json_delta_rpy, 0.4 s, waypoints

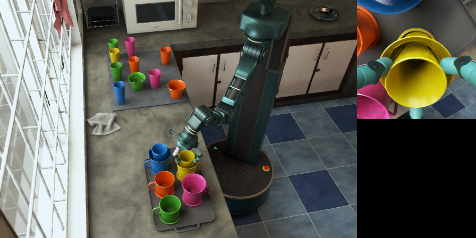R 623 -88 144, 0 0 -100, -85 52 0, 65, tips 0 -41 152, 35 20 152, -35 20 152. Base. Camera 1561 351 1375, -64 -33 -69, -47 88 1

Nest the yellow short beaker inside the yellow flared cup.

{"arm": {"position": {"x": -0.2, "y": 0.0, "z": 6.5}, "rotation": {"roll": 0.0, "pitch": 0.1, "yaw": 0.0}, "grip": 0.49, "thumb": {"thumb_x": 0.0, "thumb_y": -3.0, "thumb_z": 0.3}, "index": {"index_x": 2.7, "index_y": 1.4, "index_z": 0.4}, "middle": {"middle_x": -2.8, "middle_y": 1.4, "middle_z": 0.4}}}
